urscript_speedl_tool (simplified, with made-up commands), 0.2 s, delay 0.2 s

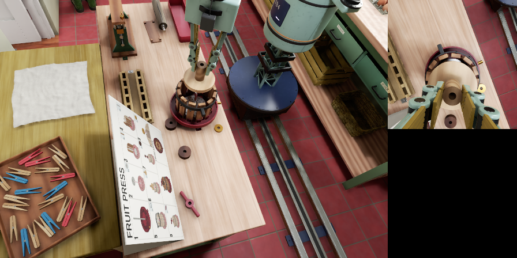R 84 555 543, 0 100 0, 97 0 -26, 31. Camera 816, 9 87 49, 99 -11 0

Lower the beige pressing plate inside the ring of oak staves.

speedl(in_tool([0.000, 0.000, 0.016, 0.00, 0.00, 0.00]), a=5)
rq_move(225)
